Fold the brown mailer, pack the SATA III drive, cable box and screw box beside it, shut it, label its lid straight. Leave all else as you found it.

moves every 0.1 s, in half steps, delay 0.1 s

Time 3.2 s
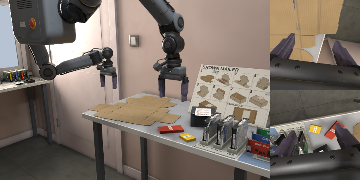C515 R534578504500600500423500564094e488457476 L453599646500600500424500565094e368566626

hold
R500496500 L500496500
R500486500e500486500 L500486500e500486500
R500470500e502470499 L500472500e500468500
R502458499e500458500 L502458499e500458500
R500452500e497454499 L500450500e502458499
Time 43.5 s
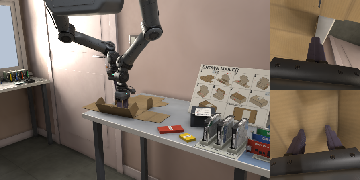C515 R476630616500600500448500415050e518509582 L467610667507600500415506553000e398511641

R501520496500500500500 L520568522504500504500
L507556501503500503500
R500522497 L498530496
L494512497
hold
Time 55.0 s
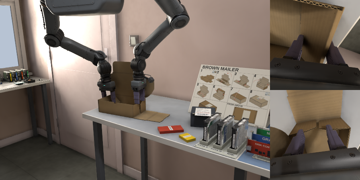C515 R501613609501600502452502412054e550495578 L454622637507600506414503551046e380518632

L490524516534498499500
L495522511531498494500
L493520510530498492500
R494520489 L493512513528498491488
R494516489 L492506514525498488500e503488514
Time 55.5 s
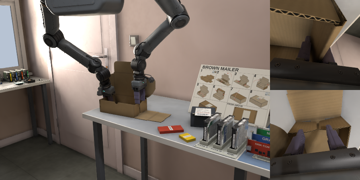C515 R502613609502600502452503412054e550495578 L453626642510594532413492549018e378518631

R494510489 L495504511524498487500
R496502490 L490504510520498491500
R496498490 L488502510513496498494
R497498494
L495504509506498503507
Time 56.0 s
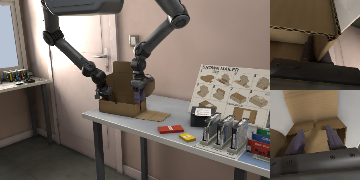C515 R501612608501600501452501412053e551495578 L452625643518589542413495548014e377515634

hold
hold
hold
hold
hold
L496510504506500503509
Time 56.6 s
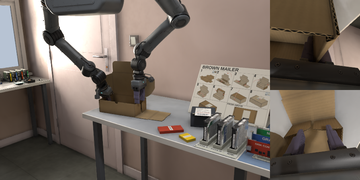C515 R501612608501600501452501412054e551495578 L452625644517589542412494548014e377515634

L494518506
L494526503
L494532500
L493532499502500504509
L493528499502500504500
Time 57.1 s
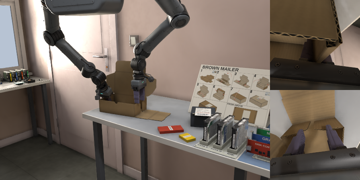C515 R501612608501600501452501412054e551495578 L452627645517588544412494547016e378515634

L493524499
hold
R501498496500502500500e502494504 L493522499504502501504
R507478490500512500500 L497518497500500497500
R515460484500522500500 L500514497498496493500
R528470480499530499500 L500512497
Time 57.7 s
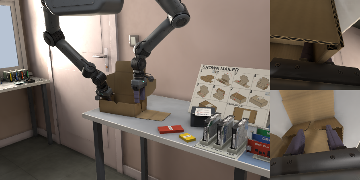C515 R501610608501600501448501414054e552494578 L452627644517589542412495547016e378516633

R538490481499534499460
R539504479500536500460 L497512500504500501507
R541510478500538500460
R541512481499538501500e523504470
R541510484499536499500e522500474
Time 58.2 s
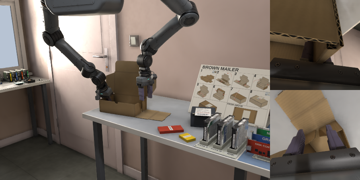C515 R511607602501600500423501436054e561493569 L452627644519589541411498546014e377516633

R541510481499536499461e521504470
R541510478500536500500e522504466
R542510479500538500500
R539510482500538500500
R538512481497536500500
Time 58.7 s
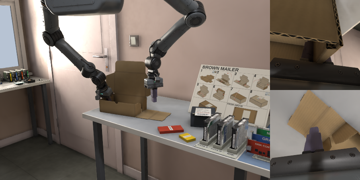C515 R524610597502600499404501471000e568494559 L452627644519589541411498546014e377516633

R539512479497536500500
R539514482500536500500
R536520482500536500500
R532526484500536500500e505508480
R528530488500536500500
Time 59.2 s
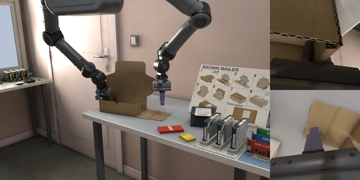C515 R533614593501600498400501502000e571496552 L452627644519589540411498546014e377516633

R525536488499538499500
R521540490499536499500
R521544490500532500500
R522548491500528500500
R513540495500516500500
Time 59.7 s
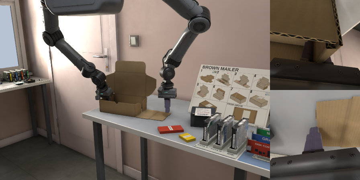C515 R541625590500600497408502538000e568503547 L452627644519589541411498546014e377516633

R501526501
R497514500
R497508500
R492502503
R485502507501500499500
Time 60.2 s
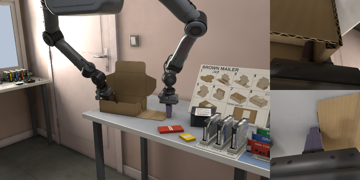C515 R541631590500600497409502542000e565505548 L452627644519589541411498546014e377516633

R486500506510500496500
R487498505518498493500e512496481
R489496503525498488500e516492474
R489494503529500487500
R487494499528510497500
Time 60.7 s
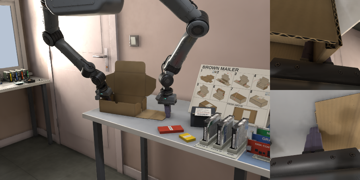C515 R540630591508599508410504543000e567505545 L452627644519589541411498546014e376516633

R487494499524518507500
R487492502517514519500
R486490503511504532500
R486484506508494538500
R485480507505490535500
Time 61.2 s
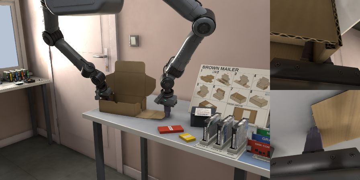C515 R539629590501597525415487552000e572503534 L452627644519589541411498546014e376516633

R485486507503494523500
hold
hold
R487498507505494513500
R483494512508492524540e503496503
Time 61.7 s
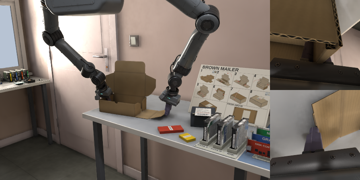C515 R538626591485595527416473548000e574500532 L452627645519589541411498546014e376516633

R479484513505494521540e506492506
R476474513500494517540e506488506
R472468515502494524540e506490503
R465468516506494534540e504494501
R473474511508494535540
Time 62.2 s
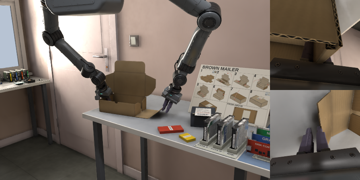C515 R535621594466589528420456541020e576498532 L451627645519589541411498546014e376516633

R478476509511494535540
R469480515511496535539
R462486516511496535500
R454488522514498535500
R450492524515500531500
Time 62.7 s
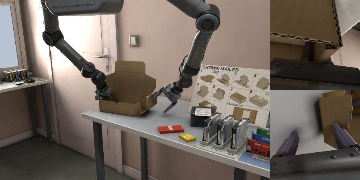C515 R526614599434567534441426531088e573502533 L452627645519589541411498545014e377516633

R447494527513500527500
R443496528510500521500
R438496530
R437494531500502500468
R436494533e486508523
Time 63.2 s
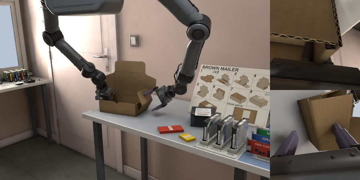C515 R512612606423549540456413523088e566509536 L452627644519589541411498545014e377516633

R437496531
R461500521493500487500
R485502507487500476500
R500506500485500472500
R494506500485500472500
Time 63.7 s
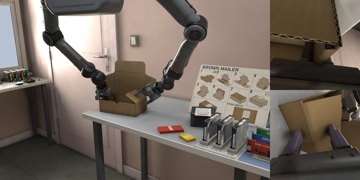C515 R500611612428559537448419528059e565509541 L452627645519589541411498545014e377516633

R494508500485500472500
R496506499485498472500
R496508499484498471500e497486538
R496508499484500471500e491488541
R496508499484500471500e485492541
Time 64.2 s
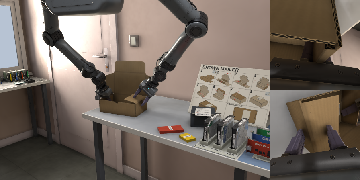C515 R499613613449582526427443538056e565505549 L452627644519589541411498545014e377516633

R497512497484498471500e478496546
R499516499484498471500
R499518499484500471500
R500518500484500471500
R501520501485500469482
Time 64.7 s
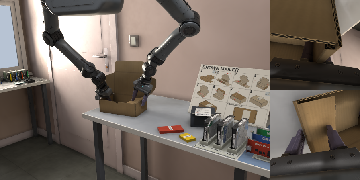C515 R498616613471595515416468544056e560505559 L452627644519589541411498545014e377516633

R504526504489500468500
R509530505495500465474
R514530505503502465500e448512534
R520528505511504466468
R521524504516504471500
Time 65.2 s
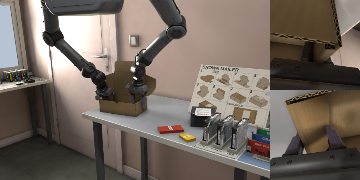C515 R499622615501600509411497546049e546507571 L452627645519589541411498545014e377516633

R511520505522502477500
R513524504524504478493
R516528504524504478490
R513526504525504480490
R511524503525504482490e484520488
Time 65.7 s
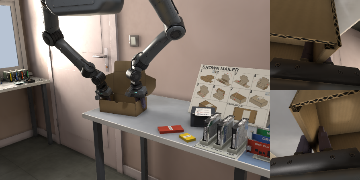C515 R505623617522593529412507547017e545509570 L451627645518589541411498545014e376516633

R508518500518504487500e486520489
R508516494
R508516494
hold
hold
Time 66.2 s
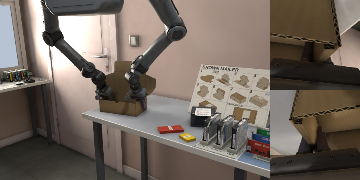C515 R506624617526590536412506547015e546510568 L452627645519589541411498545014e376516633

R508510494504506493509
R510504493
R510508496
R510514498
R508522500
R507530498501504496509
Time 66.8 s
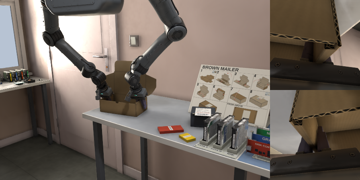C515 R506624617527589537413507548016e546510568 L452627645519589541411498545014e377516633

R506538497
R506536494500504497509
R506530494
hold
hold
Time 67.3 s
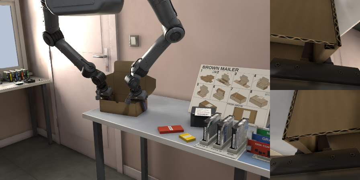C515 R507627617528588537413507549018e543512568 L452627645519589541411498545014e377516633

R501508496499502499504 L498504496503500500500
R503500497500500500500 L500500497500500500500
R511498491e507492501 L510498493
R524498487500502500500e514490497 L522498491500504500500
R539498479500506497507 L539500485
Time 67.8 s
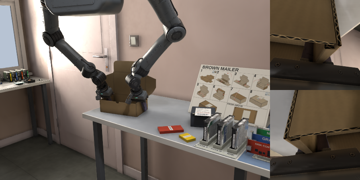C515 R508627616526589538413505548016e545511568 L453627644519589541411499545013e377516633

R546500472498506496500 L546500481500504503500
R549502469498506496500e532502467 L548500476500504503500e540512496
R545502471498508496500 L545500479500504503500
R536502477 L535500484501504501500
R524502487497506497528 L521502490500502500526
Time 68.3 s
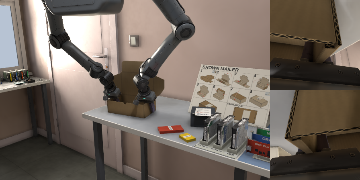C515 R519626608528589537415505552016e554508562 L466627638521589540413498549013e386519631

R513504493497504497500 L508502494
R501504496499502499500
hold
hold
hold
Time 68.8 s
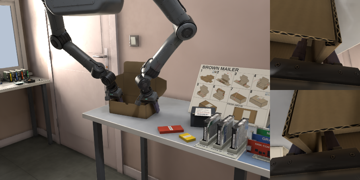C515 R522627607529589536416507553043e555508560 L468627637521589540413499549040e388520630

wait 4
R499500501
hold
hold
hold
R493460487 L493462487
R485420475e545470482 L485422475
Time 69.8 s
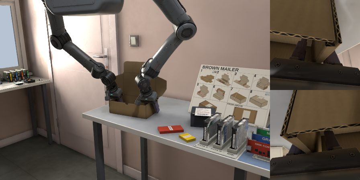C515 R521626607530589535416507553043e557507559 L468626637521589540413498549040e386520631

R485406469e546468475 L484412473501506499500e454468525
R487408468e542478462 L487418479501512499500e460464528
R496416458497502503500e543486444 L488428486500520494500e460458531
R511428445492504506500e544488428 L489438495498530493500
R534452433490504507500e548472430 L489442503500534492500
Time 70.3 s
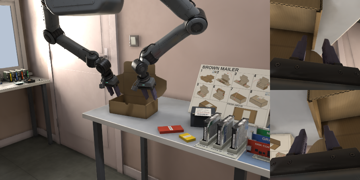C515 R519601596528590534416506554043e570501546 L464604631528589537420501560040e373509639

R555478425492504506500e554452438 L490444507500536492500
R565492421492504506500e555440439 L489446509500536492500
R563496422492504509500e548438432 L488446510500534492500
R562496421492502509500e539440424 L486446512498534490500
R563496419492502509500e531442419 L486446512498534490500
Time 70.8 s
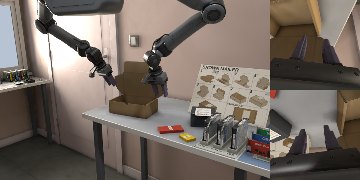C515 R532596578523594526417504556043e581489532 L461590633544586525442506581040e363496644

R562496424492504509500e520450403 L486446512498534493500
R562496424492504509500e509456395 L488446513498536493500
R562496421490504507500 L493446516498536490500
R563496422492504506500 L500448520498534490500
R565494424493504507500 L510452524500534492500
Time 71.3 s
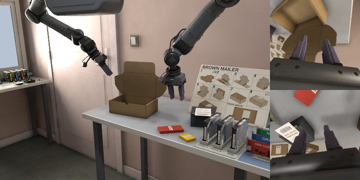C515 R551594554515597517419502559043e585472501 L457573637558581505476511596040e350479646

R565494421492504509500 L522456526500534492500
R563496422490502507500 L530462529498534493500
R562496424490502507500 L536466532498534493500
R563496425492504509500 L537468530498536490500
R566498425493504507500 L536470529498536490500
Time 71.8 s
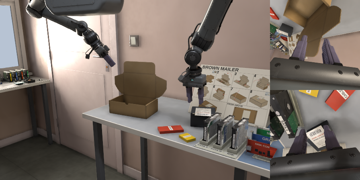C515 R567593534509599510420501561043e582462486 L464562644562577486507513599040e353475649

R566502425493504507500 L537470530500534492500
R571504429490504507500 L537468530500534492500
R572508433490504507500 L536468529500534492500
R568510440493504507500 L532470528498532493500e554480527
R542508462496502504500 L520484517498520496500
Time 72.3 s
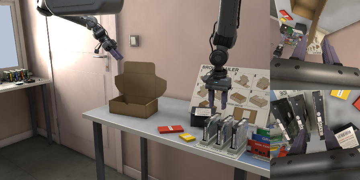C515 R586593514502600502423500564043e579457479 L474553652560571464540511591040e365473657

L506496506
hold
hold
hold
R500500500
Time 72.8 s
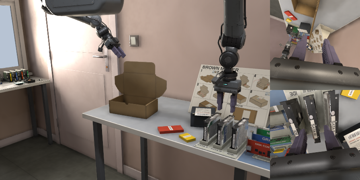C515 R591594509500600500423500564043e579457479 L476551654558570459548511587040e370471659

L501500501
hold
hold
hold
R500532494500502500500
R500564492500506500500
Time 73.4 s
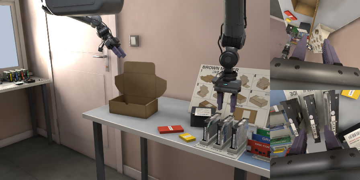C515 R592595509500600500424500565043e580459481 L476551654558570459548511587040e371471659

R496568496
R499556499
R501542499
R500528500
R500514500
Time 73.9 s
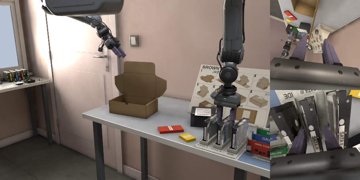C515 R591610508500600500425500566043e583468489 L476551654558570459548511587040e371471659

R499504499
hold
R500500500500500500460
R500500500500500500460
R500500500500500500460
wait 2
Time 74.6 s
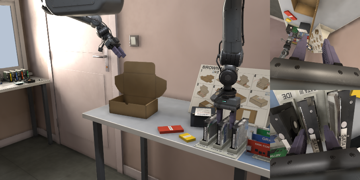C515 R591612508500600500425500566043e583469491 L476551654558570459548511587040e371471659

R500500500500500500471
hold
hold
hold
hold
R497484503
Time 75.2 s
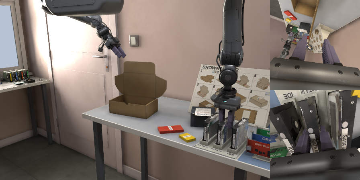C515 R591612508500600499425501566027e583469491 L477551654558570459548511587040e371471659

R499462504
R500430503
R500406503
R503396497
R499396501499498499500 L501502499
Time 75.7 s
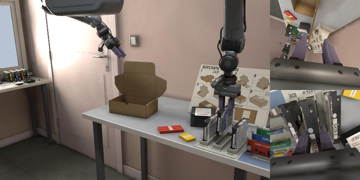C515 R591595508500600500425500566027e580459481 L476551654558570459548511587040e371471659

R481416523500488497500
R463442545501476496500
R446472562503468494500
R438492571503468494500
R434502575501468496500
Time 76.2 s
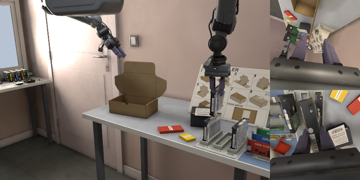C515 R580579521504600501412503548027e576451473 L476552654558570459548511587040e371471659

R434504578501468496500
R434502578501468496500
R434502575501466496500
R432502574503466494500
R434502575503468494500e524544579
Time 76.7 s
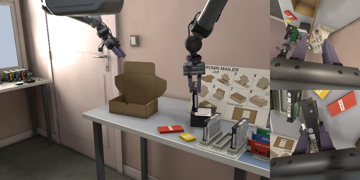C515 R563581540508600504402507521027e582460484 L476551654558570459548511587040e371471659

R434502575500468494500e522548596
R437500578501468493500
R431502575501468496500
R432502574501468496500
R435500576501468496500
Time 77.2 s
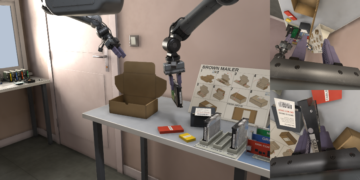C515 R542582563512599508402513487027e586476516 L476552654558570459548511587040e371471659

R432500577503468494500e480542619
R432502577501468493500
R434502575500466494500
R432500577501466496500
R434500575503468494500e450524599
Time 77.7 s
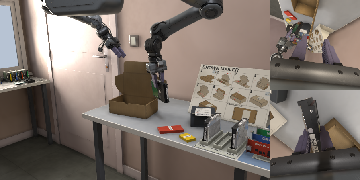C515 R525583582514598513410518459027e580486542 L476551654558570459548511587040e371471659

R432500577503468494500e443516598
R432500577503468494500e440512589
R432502577503468494500
R431502575500468494500
R431504572500468494500
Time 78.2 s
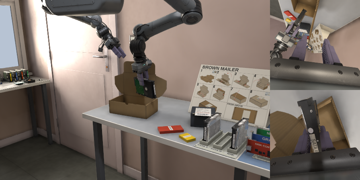C515 R506584604515597519429524434027e564491567 L477552654558570459548511587040e371471659

R429508571503468494500
R428512567503468494500e429502557
R431514561501470496500e432498551
R457506539503480497500
R488500510
